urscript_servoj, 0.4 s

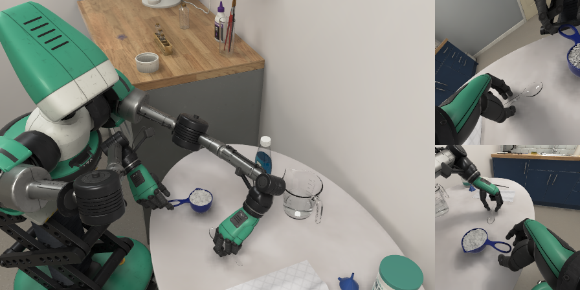R joints 121 5 -104 133 -120 110 8, 390 49 812, 44 36 -82, 63 -78 -1, 24, tips 15 20 124, 15 75 126, 6 43 74, -10 40 66, -22 39 60. L joints 94 3 -60 40 96 -99 -87, 603 -10 771, -4 2 -100, 56 83 0, 22, tips 15 -28 124, 24 -65 126, 6 -66 125, -10 -40 66, -22 -39 60. Torso joints 109. Camera 848 -708 1687, -30 74 -61, 92 38 1
servoj([2.1189, 0.0878, -1.8142, 2.3137, -2.0936, 1.9189, 0.1472]) # right
rq_move(190) # right
set_thumb([0.015, 0.020, 0.124]) # right
set_index([0.015, 0.075, 0.126]) # right
set_middle([0.006, 0.043, 0.074]) # right
set_ring([-0.010, 0.040, 0.066]) # right
set_little([-0.022, 0.039, 0.060]) # right
servoj([1.6349, 0.0549, -1.0483, 0.6966, 1.6681, -1.7225, -1.5170]) # left
rq_move(196) # left
set_thumb([0.015, -0.028, 0.124]) # left
set_index([0.024, -0.065, 0.126]) # left
set_middle([0.006, -0.066, 0.125]) # left
set_ring([-0.010, -0.040, 0.066]) # left
set_little([-0.022, -0.039, 0.060]) # left
set_torso([0.109])

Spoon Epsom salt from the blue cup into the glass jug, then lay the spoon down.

servoj([2.1555, 0.0636, -1.8626, 2.2966, -2.0838, 1.8609, 0.1766]) # right
rq_move(191) # right
set_index([0.015, 0.075, 0.125]) # right
set_little([-0.021, 0.039, 0.059]) # right
servoj([1.6289, 0.0515, -1.0511, 0.6882, 1.6659, -1.7166, -1.5254]) # left
set_thumb([0.015, -0.029, 0.124]) # left
set_middle([0.006, -0.065, 0.125]) # left
set_little([-0.021, -0.039, 0.060]) # left
